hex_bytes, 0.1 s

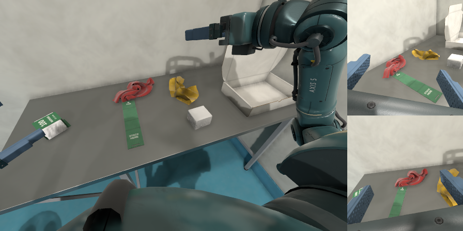R 85 110 383, -61 29 74, 79 13 60, 110. L -339 222 202, 43 7 90, 83 35 -42, 110. Base. Camera 1315, 0 72 69, 100 0 0

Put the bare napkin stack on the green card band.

8008008008008008000008008008008008008000008A472E84B
